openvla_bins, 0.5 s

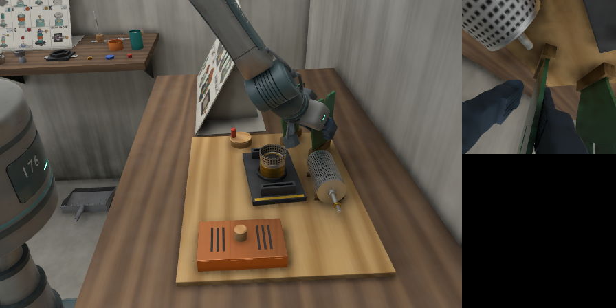R 203 -61 882, 52 24 82, -74 -35 58, 22. Base. Camera 1362, -4 -83 -55

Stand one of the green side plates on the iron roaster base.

130 129 130 128 129 129 62 128 128 128
